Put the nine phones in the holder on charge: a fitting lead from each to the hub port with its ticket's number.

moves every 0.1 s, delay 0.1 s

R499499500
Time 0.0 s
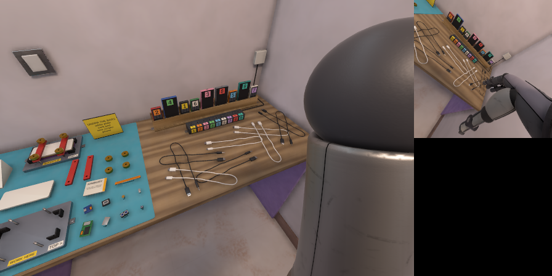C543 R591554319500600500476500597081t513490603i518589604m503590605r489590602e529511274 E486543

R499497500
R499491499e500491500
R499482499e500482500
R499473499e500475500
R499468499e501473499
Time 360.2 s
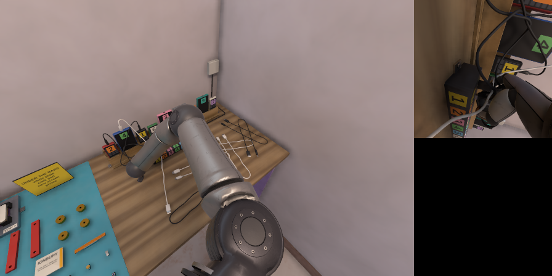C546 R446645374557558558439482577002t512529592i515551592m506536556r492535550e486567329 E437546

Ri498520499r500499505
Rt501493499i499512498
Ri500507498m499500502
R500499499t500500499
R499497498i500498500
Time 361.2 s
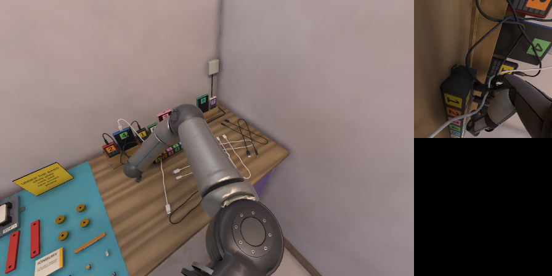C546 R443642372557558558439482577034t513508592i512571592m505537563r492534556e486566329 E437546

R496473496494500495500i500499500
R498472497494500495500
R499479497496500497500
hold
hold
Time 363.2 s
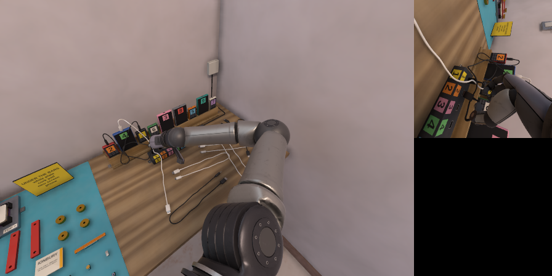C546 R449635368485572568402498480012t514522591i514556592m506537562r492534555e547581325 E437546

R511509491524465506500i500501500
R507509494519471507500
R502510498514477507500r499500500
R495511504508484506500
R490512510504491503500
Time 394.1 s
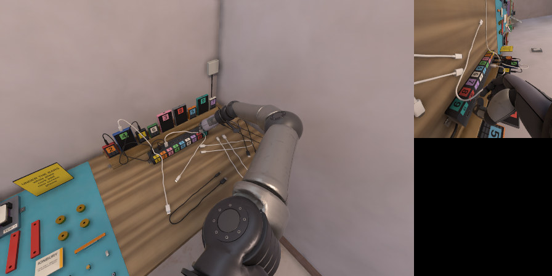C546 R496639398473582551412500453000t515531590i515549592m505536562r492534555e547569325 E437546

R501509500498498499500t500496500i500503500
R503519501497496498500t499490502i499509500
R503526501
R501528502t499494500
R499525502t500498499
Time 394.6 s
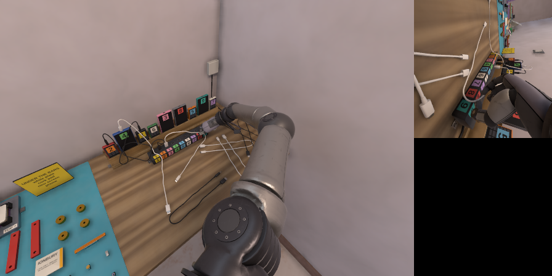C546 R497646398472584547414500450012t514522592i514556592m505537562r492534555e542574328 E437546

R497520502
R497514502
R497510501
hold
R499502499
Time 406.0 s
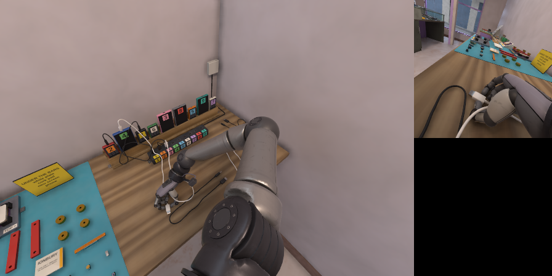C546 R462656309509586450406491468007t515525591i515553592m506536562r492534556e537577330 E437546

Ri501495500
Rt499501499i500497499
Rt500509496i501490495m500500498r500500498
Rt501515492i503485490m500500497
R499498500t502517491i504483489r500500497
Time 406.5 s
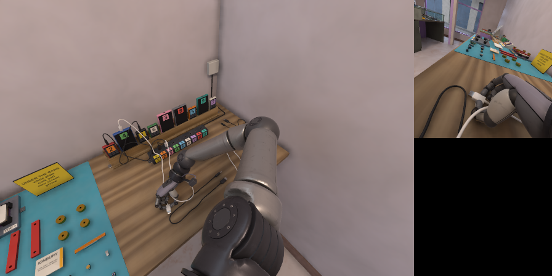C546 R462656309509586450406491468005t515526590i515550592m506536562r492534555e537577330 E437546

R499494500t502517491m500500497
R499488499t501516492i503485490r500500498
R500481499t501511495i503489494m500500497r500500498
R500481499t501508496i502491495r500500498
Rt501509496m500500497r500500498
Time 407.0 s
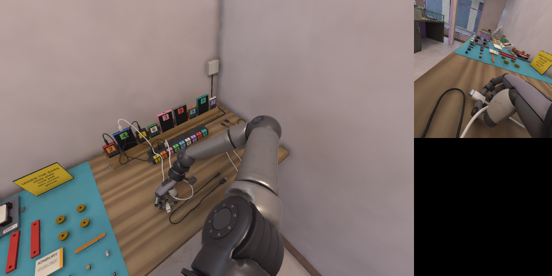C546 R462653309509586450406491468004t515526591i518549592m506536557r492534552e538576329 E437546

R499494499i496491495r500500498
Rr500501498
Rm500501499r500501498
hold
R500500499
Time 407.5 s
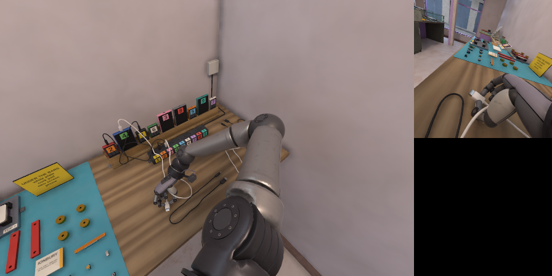C546 R462650309509586450406491468005t515526591i515549592m506537554r492535548e539574329 E437546

Rm500501499r500501499
hold
hold
hold
hold
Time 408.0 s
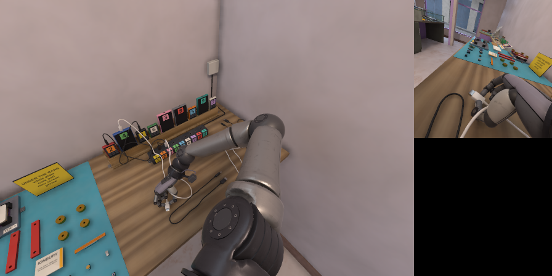C546 R462650309509586450406491468005t515526591i515549592m506538553r492536547e539574329 E437546

hold
hold
hold
R499507499
R499513499
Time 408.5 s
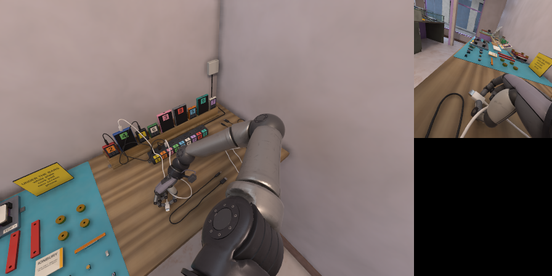C546 R462651309509586450406491468005t515526591i515549592m506538553r492536547e539575329 E437546

R500516499
R500514499
R500509500t500505497i501495497m500499502r500500502
Rt500498499i500504499m500498506r500498505
Rt499493500i499511499m499500507r500498506
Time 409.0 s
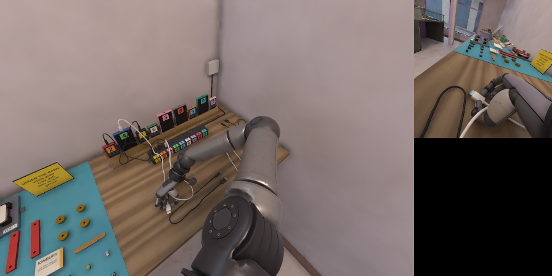C546 R462656309509586450406491468005t515526591i515550592m506537554r492536548e537577330 E437546

Rt499492501i499512500m499501506r500499505
Rt499494500i499508500m500500504r500500504
Ri500502500
hold
R500498499502500500500m500500501
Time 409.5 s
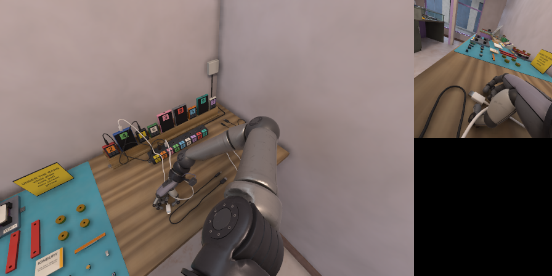C546 R462656309509586450406491468018t514518590i514561592m505536562r492534555e537577330 E437546

R499493500508498498500
R498486501514496496500t500496500i499504500
R499484503520496499500t499489503i498513504
R501486504523498503500t499485509i498519512
R503490505525499508500t500483513i500523511
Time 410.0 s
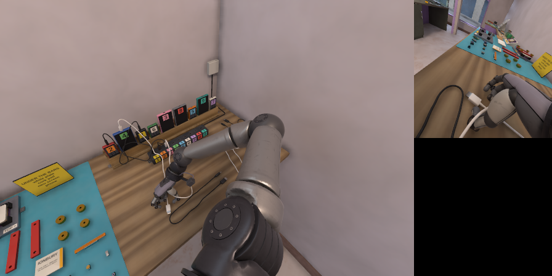C546 R462652311512595470407500463035t513508594i512574598m505537563r492534555e541573329 E437546

R503493506524500509500t503482509
R502495505517500507500t501488504
R500496502t499494500
R501491504504500502500t498498499e502488497
R502484506503500501500
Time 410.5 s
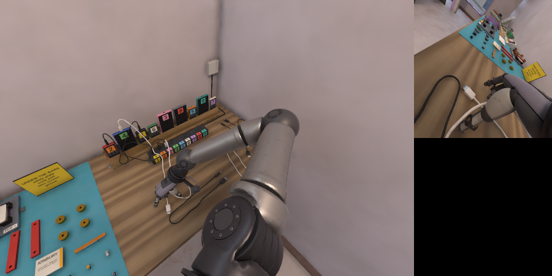C546 R463649314503600492407500463060t513491604i513589604m505537563r492534555e546568326 E437546

R503473507501500500500
R501467506497500499500t500499500
R500473503
hold
hold
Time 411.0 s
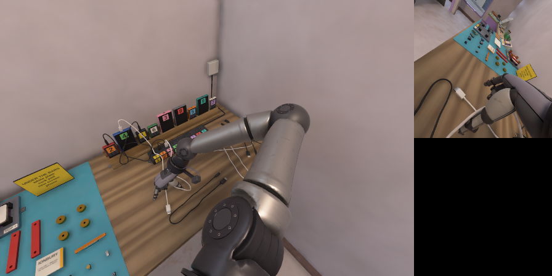C546 R464639316503600491407500464061t513489603i513589604m505537563r492534555e549563324 E437546

hold
R499499500
hold
Rm500500503r500499501
Ri502500500m499504519r500499511
Ri504500500m498524536r499508532
Ri504501500m498544536r498539544
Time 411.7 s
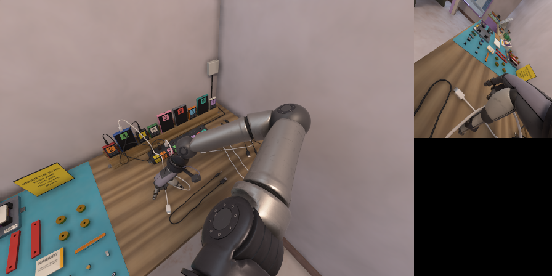C546 R464639316503599491407500464061t513489603i514588604m505538576r492532563e549563324 E437546

Rm499543521r498552533
Rm500531506r499544513
Rm500515500r500523500
Rr500510498
hold
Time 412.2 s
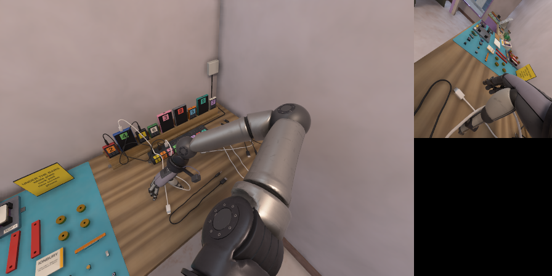C546 R464639316503599491407500464081t513489603i518589604m503587605r489586603e549563324 E437546

Rt515509502i501506498m500503500
Rt539531498i502517491m500510498r499507498
Rt549556484i503524484m500527490r498513495
Rt532572467i504525480m501528488r497524486
Rt498568462m501525485r497522485
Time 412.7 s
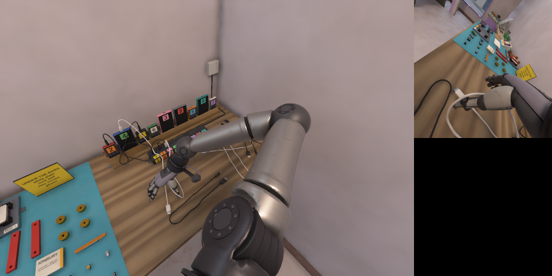C546 R464639316503599491407500464073t552517601i519604597m503602602r489597600e549563324 E437546

Rt483544474m501514489r498516487
Rt482521487r499509492
Rt490508495m500503497
Rt495504498
hold
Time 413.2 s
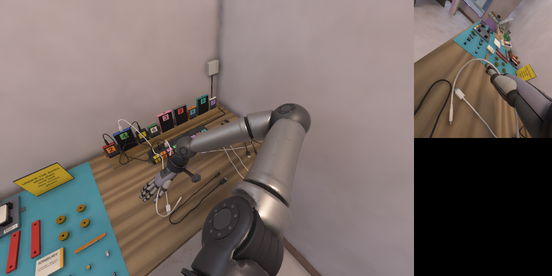C546 R464639316503599491407500464025t548586563i522618585m504629586r485622582e549563324 E437546

Rt498501500
hold
Ri500503496
Ri501504495
hold
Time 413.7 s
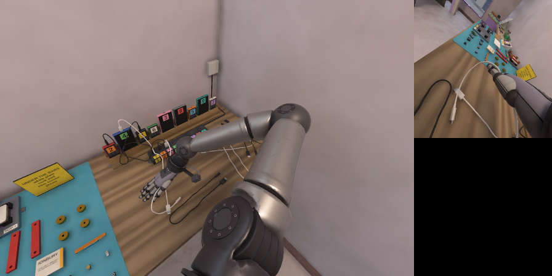C546 R464639316503599491407500464024t546587563i522618585m504629586r485622582e549563324 E437546

Ri501504494
hold
Ri500503494
Ri500503494
Ri500503494
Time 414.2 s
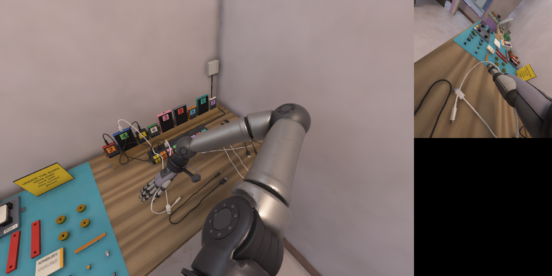C546 R464639316503599491407500464025t546587563i523621581m504629586r485622582e549563324 E437546

Ri500503493
hold
Ri500499500
Rt501500500i500496505
Ri500497506
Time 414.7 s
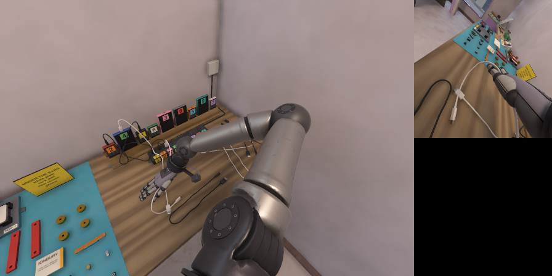C546 R464639316503599491407500464026t546587563i523623576m504629586r485622582e549563324 E437546

hold
hold
Rt499500500i500499501
hold
hold
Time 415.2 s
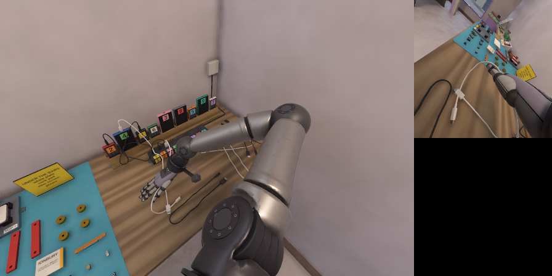C546 R464639316503599491407500464025t547587563i523620581m504629586r485622582e549563324 E437546

hold
hold
hold
hold
Rt500501499
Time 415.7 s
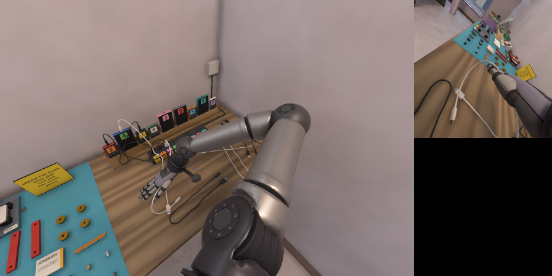C546 R464639316503599491407500464025t546587563i522620581m504629586r485622582e549563324 E437546

hold
Rt500500499
hold
hold
Rt501500500
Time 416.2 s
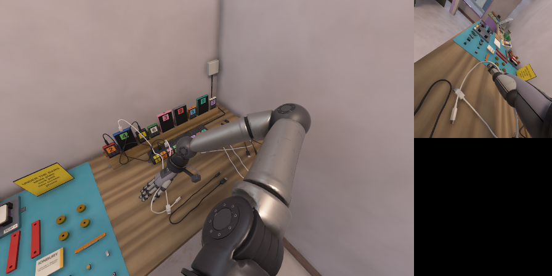C546 R464639316503599491407500464025t546587562i522620581m504629586r485622582e549563324 E437546

Rt500500501
Rt500500501
hold
hold
hold
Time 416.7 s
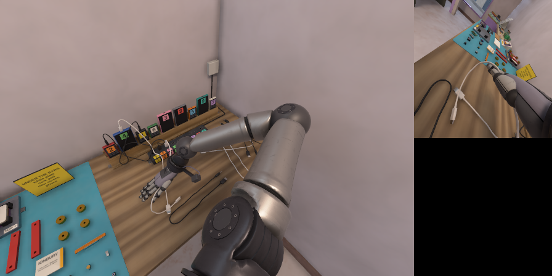C546 R464639316503599491407500464025t547587563i522620581m504629586r485622582e549563324 E437546

hold
hold
hold
hold
hold
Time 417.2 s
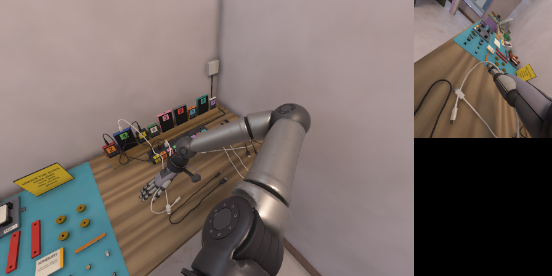C546 R464639316503599491407500464025t547587563i522620581m504629586r485622582e549563324 E437546

hold
hold
Rt499501500
hold
Rt500500499
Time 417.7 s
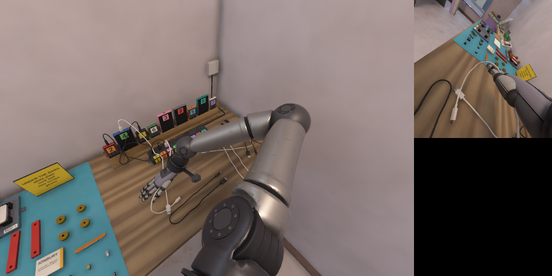C546 R464639316503599491407500464025t547587563i522620581m504629586r485622582e549563324 E437546

Rt513491504i499499502m500499501
Rt526465517i497495505m500496503
Rt516436530i496492507m499488505r502495503
Rt484416531i496492506m499485504r503491505
Rt446414511i498495503m500490500r503493503
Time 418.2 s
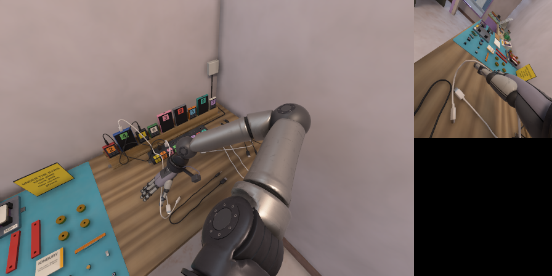C546 R464639316503599491407500464062t569543586i519614588m503620591r487618585e549563324 E437546

Rt449442497m500494499
Rt468470489r501497501
Rt488489493
hold
Rt498499498
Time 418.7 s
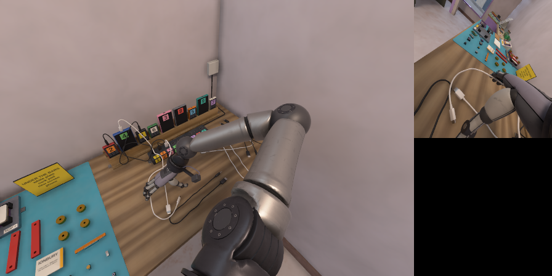C546 R464639316503599491407500464081t514469590i518610590m503611591r489611588e549563324 E437546

hold
R498501498
R493504496
R487505494
R481505493
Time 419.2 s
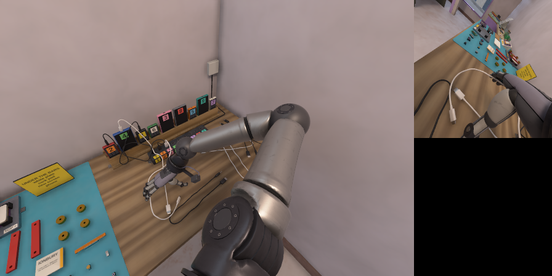C546 R463640316503599491407500464081t513469589i518610590m503611591r489611588e547564325 E437546

R479502492
R478497491
R480489491
R485481493
R490479495
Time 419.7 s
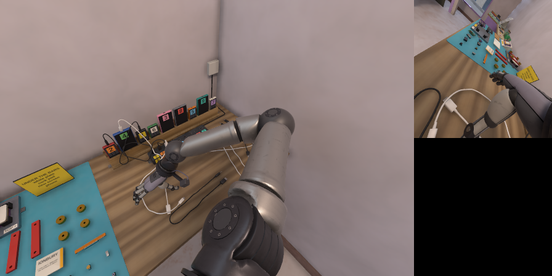C546 R454639313503599490407500464081t513469589i518610590m503611591r489611588e542569328 E437546

R495485497
hold
hold
hold
hold
Rt500501501i499498502m500497502
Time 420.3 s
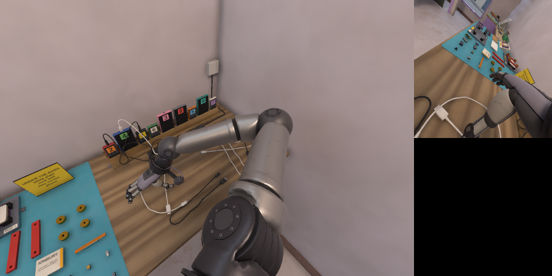C546 R452634312503599490407500464081t513469589i518610590m503611591r489611588e542569328 E437546

Rt500506506i498492507m500475507r500486507
Rt500513510i496485511m500442497r500450506
Rt501517511i496482511m501437477r502429482
Rt502514509i497486508m502456465r502444465
Rt502509505r503474464
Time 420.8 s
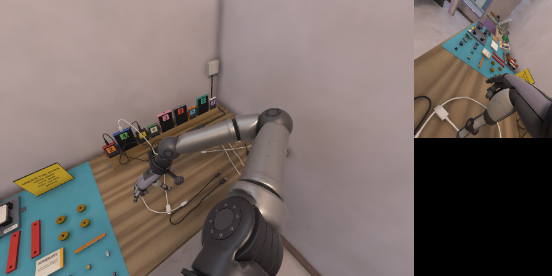C546 R452634312503599490407500464075t513483600i513594602m504547581r490547584e542569328 E437546

Rm501494491
Rt498502500m500499497
Rt498503501i500497501m500500499r500500497
R501500500497499499500t499508500i500491498
R503501501493498498500t500512497i500488492
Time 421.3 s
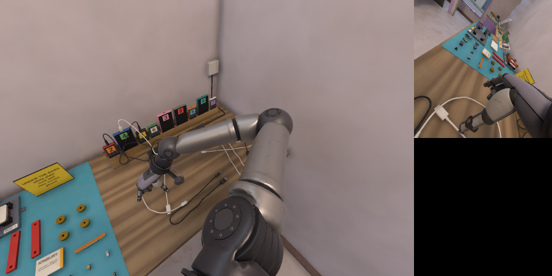C546 R452634312504599490407500463055t513493604i513583605m505537563r492534556e542569328 E437546

R508509504485499497500t500514490i500489488
R512520507478500497500t500512487i501491488
R516525508474503496500t500510490i501490494
R517525508474506496500t500510495i501490498
R514523505480506497500t501510498i501490500
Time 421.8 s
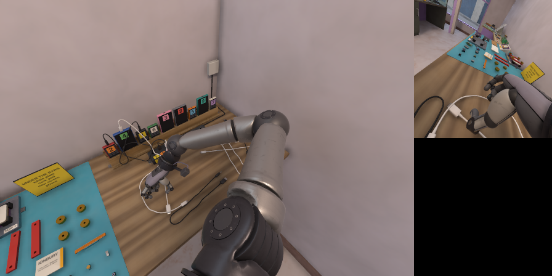C546 R458642314508591460406493466025t513513591i514564592m505537563r492534555e541572329 E437546

R509523502488504498500t500505500i500495500
R504517500495502499500t500502500i500496500
hold
Rt500501500
Rt501503500
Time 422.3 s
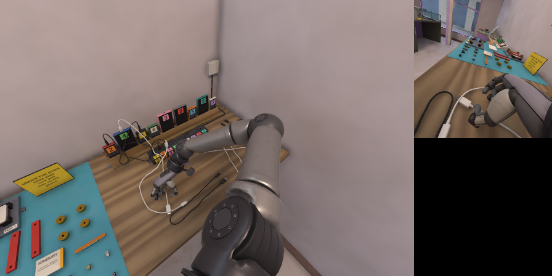C546 R461648314508586450405491471016t514519591i514557592m505537563r492534555e539574329 E437546

Rt500500499i500498499
R500500499t500501500i500500499
R501505495t500503499i500496499m500500499
R503512489t501509498i502492497m500500497r500500498
R504516486t500501500i500501500m501500500r500500501
R504518487t500499501i499504501m500500501r500500501
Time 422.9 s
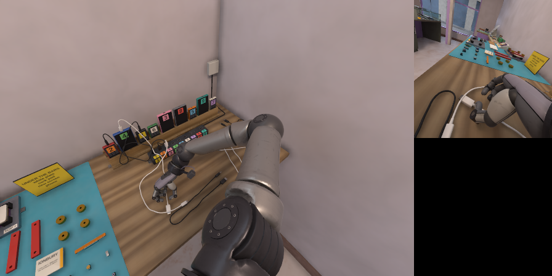C546 R461651312508586450405492471007t514525589i515552590m505537561r492534555e539575329 E437546

R503515490r500500501
R502512493
R501509496
R500506497
R500503498
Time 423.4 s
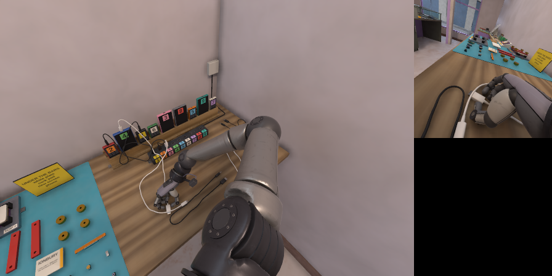C546 R462657309508586450405491471012t514522591i514557591m505537562r492534556e538577330 E437546

hold
Rt500505500i500495500
hold
Ri501495500
R499501499i501495500
Ri500499500
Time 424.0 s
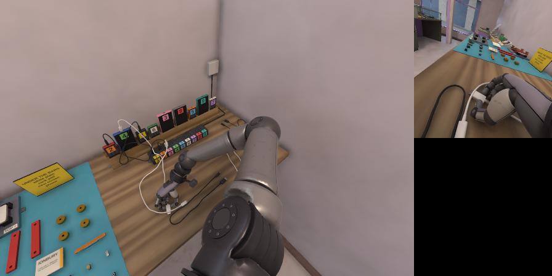C546 R463657309508586450405492471005t515527590i515552592m505537562r492534556e537577330 E437546

Rt500501499i501496498r500500499
Rt500508496i502490494m500500498r500500497
Rt501514493i503485491m500500497
R499499500t501514493r500500498
R498498504t501516492i503484491m500500497r500500498
